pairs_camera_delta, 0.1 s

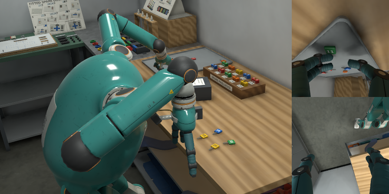R 104 149 949, 8 89 45, -15 -43 89, 126, tips 0 -75 146, 12 74 147, -12 74 147. L 122 -155 2064, 24 46 85, -94 -11 33, 32, tips 0 25 129, 12 -24 131, -12 -24 130. Base. Camera 818, -8 -89 -45

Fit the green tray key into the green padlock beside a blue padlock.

R: position x=+0 y=+0 z=+0 | L: position x=+5 y=-4 z=-7 rotation rx=-0.3 ry=-2.6 rz=-5.1 grip=-1 thumb thumb_x=+0 thumb_y=+0 thumb_z=+0 index index_x=+0 index_y=+0 index_z=+0 middle middle_x=+0 middle_y=+0 middle_z=+0 | base forward=+0 left=+0 turn_left=+0.0
